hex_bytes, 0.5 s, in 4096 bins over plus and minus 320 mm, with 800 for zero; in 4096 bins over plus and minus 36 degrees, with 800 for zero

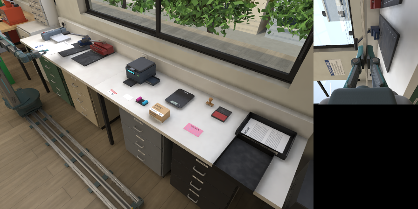R -1164 960 1969, 71 1 70, -1 100 -1, 3. Base. Camera 1101, 0 66 75, 100 1 0

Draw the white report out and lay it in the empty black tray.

87F7B28137DA7B7802FFA800800800
